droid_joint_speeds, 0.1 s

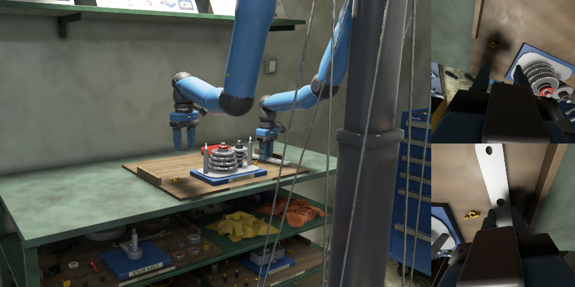R joints 2 18 60 0 -78 -15, 530 -227 38, 0 0 -100, 23 -97 0, 35. L joints -2 9 92 1 -101 14, 490 196 145, -1 -1 -100, 20 -98 1, 52. Torso joints 833. Base. Camera -764 935 483, 80 -56 -22, -57 -82 1

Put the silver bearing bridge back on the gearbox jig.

[-0.12, -0.19, 0.91, 0.00, -0.72, -0.18, 1.00, 0.25, 0.05, -0.68, 0.00, 0.64, -0.10, 0.45, 0.000, 0.000, 0.000, 0.00]
